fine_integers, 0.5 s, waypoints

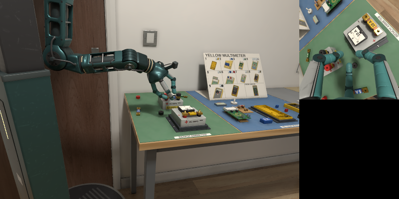R 364 -254 108, 42 -37 -83, -85 17 -50, 36, tips 0 -26 152, 24 14 152, -21 12 152. Base. Camera -276 -637 352, 74 58 -34, 62 -78 3
36399,-25434,10812,-17520,23117,-8657,3551,0,-2571,15224,2445,1412,15224,-2097,1211,15184,0,0,0

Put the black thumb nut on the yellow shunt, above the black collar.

36422,-25461,8588,-17526,23113,-8658,3805,0,-2729,15228,2353,1370,15301,-2359,1411,15302,1,0,3
